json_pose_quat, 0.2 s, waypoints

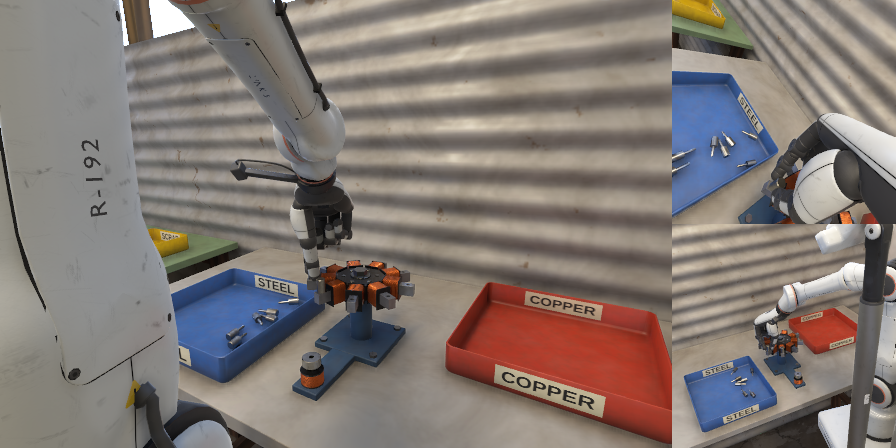R 503 291 157, 0 -1 -100, 77 64 0, 0, tips 18 52 176, 31 81 179, 9 62 97, -14 57 87, -30 57 78. Base. Camera 33 -207 414, 71 66 -24, 67 -74 -3
{"arm": {"position": [0.503, 0.291, 0.157], "rotation": [0.002, 0.424, 0.906, -0.003], "gripper": 0.000, "thumb": [0.018, 0.052, 0.176], "index": [0.031, 0.081, 0.179], "middle": [0.009, 0.062, 0.097], "ring": [-0.014, 0.057, 0.087], "little": [-0.030, 0.057, 0.078]}, "base": [0.000, 0.000, 0.000]}

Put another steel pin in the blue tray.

{"arm": {"position": [0.503, 0.292, 0.176], "rotation": [0.002, 0.423, 0.906, -0.002], "thumb": [0.026, 0.077, 0.166], "index": [0.028, 0.054, 0.167], "middle": [0.009, 0.062, 0.093], "ring": [-0.014, 0.058, 0.083], "little": [-0.030, 0.058, 0.075]}}
